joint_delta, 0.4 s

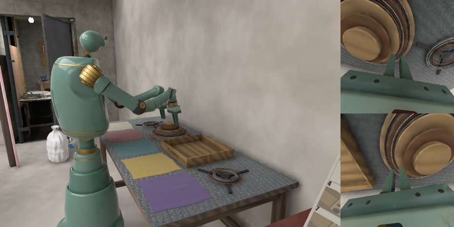R joints 53 -1 -31 62 57 -116 57, 597 -93 118, 19 2 -98, -17 99 -1, 12. L joints 44 -13 -13 71 38 -127 71, 568 88 118, 19 3 -98, -17 99 0, 12. Torso joints 382. Base. Camera -35 -1572 540, 36 91 -22, 93 -37 -1

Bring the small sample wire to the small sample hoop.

R518478503494513471515500 L526489485487524467552500 B500500500
